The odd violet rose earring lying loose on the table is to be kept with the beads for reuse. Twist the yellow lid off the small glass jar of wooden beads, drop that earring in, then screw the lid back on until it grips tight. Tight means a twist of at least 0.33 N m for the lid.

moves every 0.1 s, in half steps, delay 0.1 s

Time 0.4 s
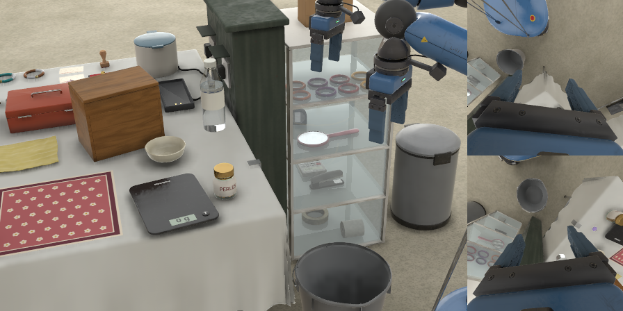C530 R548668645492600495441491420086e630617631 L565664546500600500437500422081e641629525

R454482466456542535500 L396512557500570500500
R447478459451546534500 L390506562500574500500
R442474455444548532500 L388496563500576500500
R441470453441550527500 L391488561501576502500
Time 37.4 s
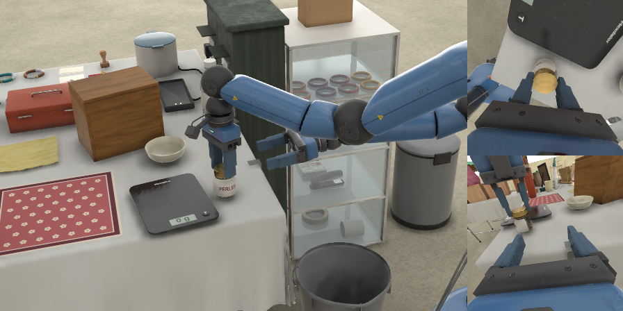C530 R506715616403514478478500598086e641692623 L482711591500600500444500583046e554665560

hold
hold
hold
L500502500500500500517
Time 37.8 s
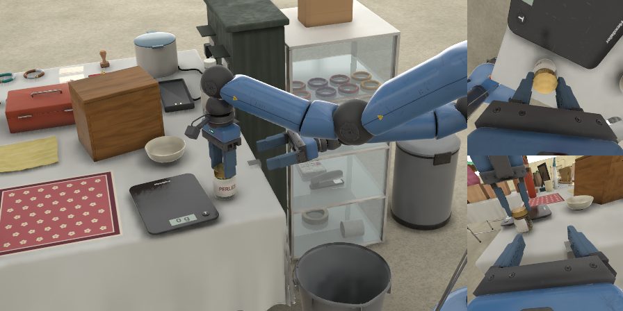C530 R506715616403514478478500598086e641692623 L482711591500600500444500583046e554665560

hold
hold
hold
hold
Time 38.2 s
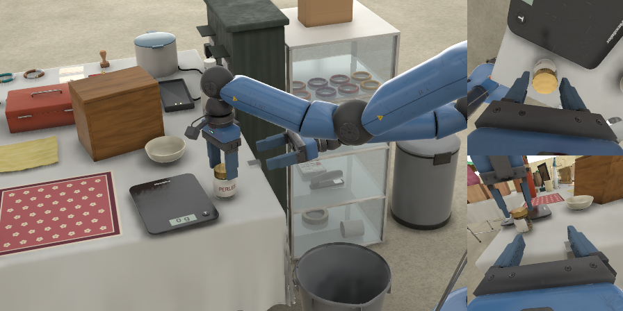C530 R506715616403514478478500598086e641692623 L482711591500600500444500583063e554665559

hold
L501488502
L500470500
L498444501503500505500
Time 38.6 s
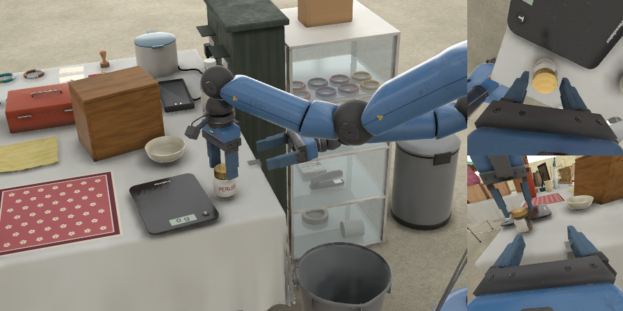C530 R506715616403514478478500598086e641692623 L482709591500600500444500583063e554664560

L498420501506500513500
L497418502508500519500
L494434502509500523500
L496460501508500519500
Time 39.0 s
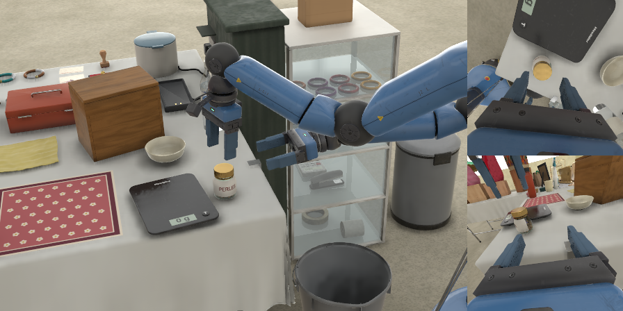C530 R506715616403514478478500598086e641692623 L481695592491600504444491583063e554666559

L498486501
hold
hold
hold
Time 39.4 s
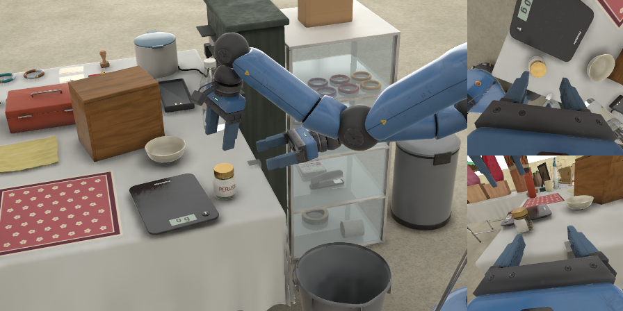C530 R506715616403514478478500598086e641692623 L480690592483598508445484582063e556668559

hold
hold
hold
hold
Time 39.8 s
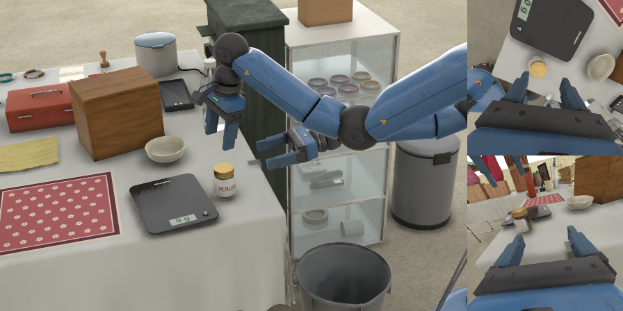C530 R506715616403514478478500598086e641692623 L480690592483598508445484582063e556668559

hold
hold
hold
hold
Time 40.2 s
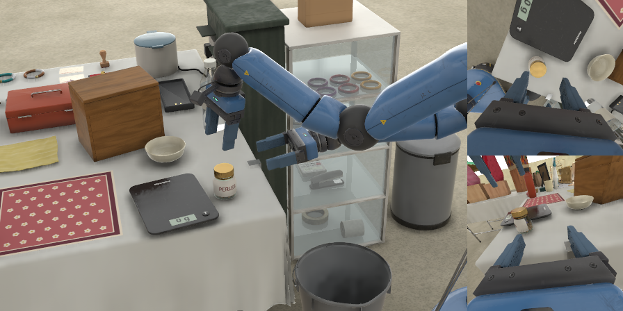C530 R506715616403514478478500598086e641692623 L480690592483598508445484582063e556668559

hold
hold
hold
hold
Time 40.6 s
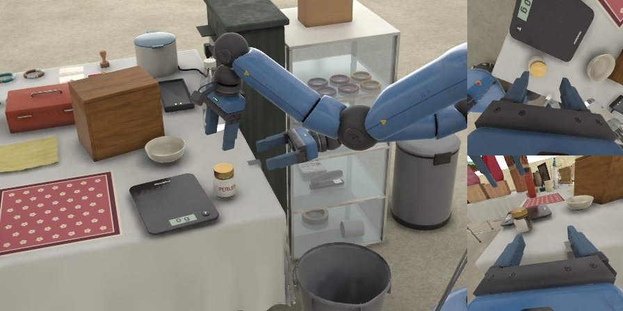C530 R506715616403514478478500598086e641692623 L480690592483598508445484582063e556668559

hold
hold
hold
hold
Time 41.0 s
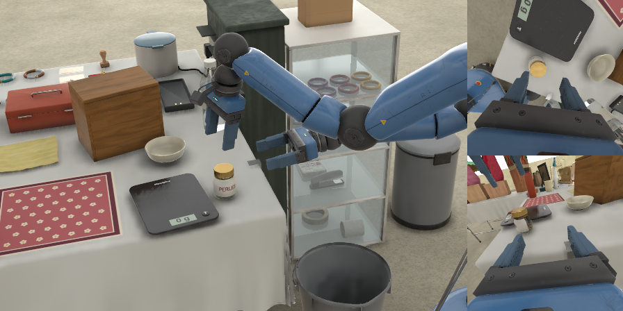C530 R506715616403514478478500598086e641692623 L480690592483598508445484582063e556668559

done
